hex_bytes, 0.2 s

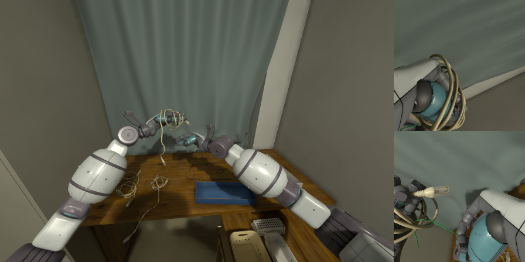R -110 320 616, -99 17 1, 3 17 98, 0, tips 23 51 133, 29 65 135, 9 56 79. L -72 183 616, 99 -15 -1, -1 0 -100, 0, tips 14 -49 154, 30 -59 153, 5 -62 155. Base. Head 0 23. Camera 769, 0 39 92, 100 0 0

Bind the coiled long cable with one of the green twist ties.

7F47FB7597A8673800FFF800800800800800800800800800800800800800800800FFF800800800800800800800800800800800800800800
